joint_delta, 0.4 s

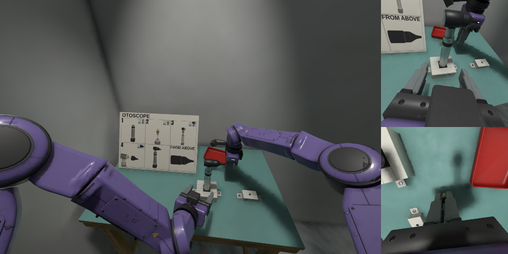R joints 113 22 44 67 105 78 -73, 627 -198 62, 3 3 -100, 98 -17 2, 10. L joints 132 6 49 132 -133 -72 154, 454 -46 128, 81 -37 -45, -42 -91 -1, 69. Torso joints 678. Camera 139 -2 615, 84 -2 -54, -2 -100 0

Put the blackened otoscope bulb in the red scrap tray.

R382534650341585328404490 L500501500501499500500500
